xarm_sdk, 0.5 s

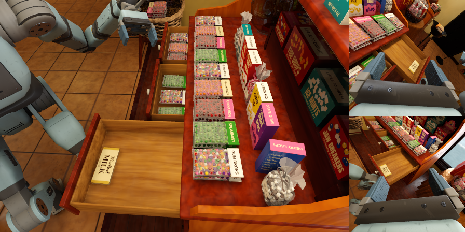R 545 -53 1157, -3 91 -41, 91 19 36, 94. L 251 531 1052, 86 -35 -36, -22 -91 35, 94. Camera 820 210 1443, -48 38 -79, 66 75 -4
right.set_servo_cartesian([544.6, -53.4, 1156.7, 138.8, -56.8, 138.1])
right.set_gripper_position(850)
left.set_servo_cartesian([251.1, 531.4, 1051.9, 136.0, -59.6, 26.0])
left.set_gripper_position(850)

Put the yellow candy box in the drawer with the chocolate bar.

left.set_servo_cartesian([265.1, 539.6, 1055.4, 131.1, -60.7, 30.8])
